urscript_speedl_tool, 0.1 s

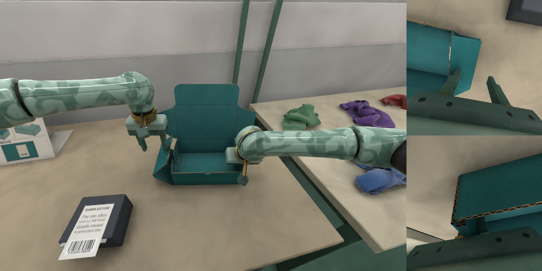R 131 460 366, 0 91 41, -100 0 -1, 9. L -168 367 363, 0 100 1, -100 0 -1, 60. Base. Head 0 41. Camera 1282, 0 65 76, 100 0 0

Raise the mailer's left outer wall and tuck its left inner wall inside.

speedl(in_tool([0.000, 0.000, 0.000, 0.00, 0.00, 0.00]), a=5) # right
rq_move(255) # right
speedl(in_tool([0.006, -0.132, 0.012, 0.00, 0.00, 0.00]), a=5) # left
rq_move(115) # left
set_base([0.000, 0.000, 0.00])
set_head([0.00, 0.00])
